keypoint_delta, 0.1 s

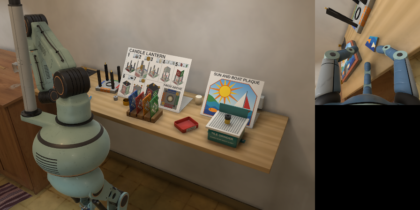R -472 809 1490, 37 45 81, -19 89 -41, 50, tips 0 -33 147, 28 16 147, -28 16 147. Base. Camera 848, -1 51 86, 100 2 0

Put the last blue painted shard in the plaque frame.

R499498501505496500502504497t500499500i501501500m498501500
